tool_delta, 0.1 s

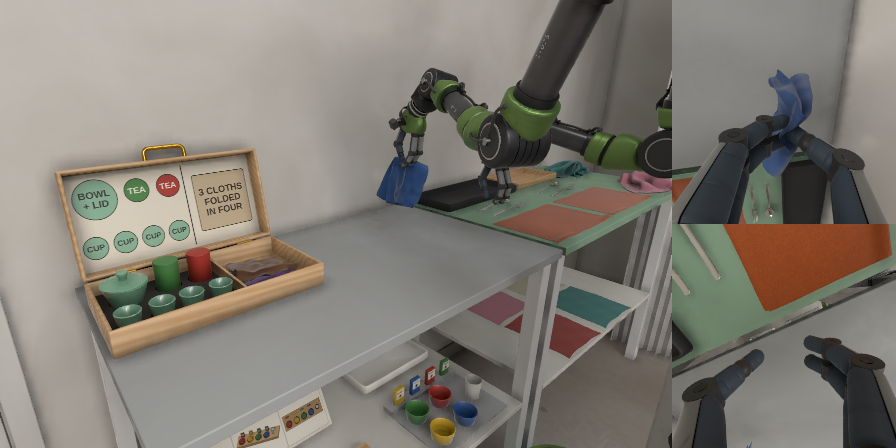R 463 338 1228, 0 100 0, 32 0 -95, 43, tips 0 -31 145, 12 30 147, -12 30 147. L 197 228 1216, -11 98 14, -52 -17 84, 0, tips 0 10 144, 12 -3 146, -12 -2 146. Base. Camera 1290, 0 32 95, 100 1 0

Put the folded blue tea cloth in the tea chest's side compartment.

R500500500500500500501t500500500i500500500m500500500 L499504501499500506500t500480490i500517490m500516491 B500500500
